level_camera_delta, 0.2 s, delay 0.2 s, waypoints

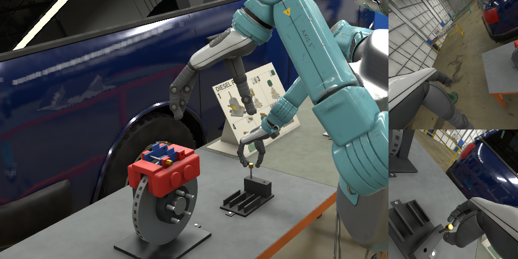R 156 810 1741, 0 100 0, -89 0 47, 24, tips 14 27 124, 24 67 126, 6 66 125. L 20 315 895, 0 100 0, 100 0 -7, 96, tips 15 12 123, 21 -106 124, 4 -106 125. Base. Camera 923, -2 36 93, 100 4 0

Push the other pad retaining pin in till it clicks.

R500502500501501500500t500500500i500500499m500500500 L500500500500500500500 B500500500
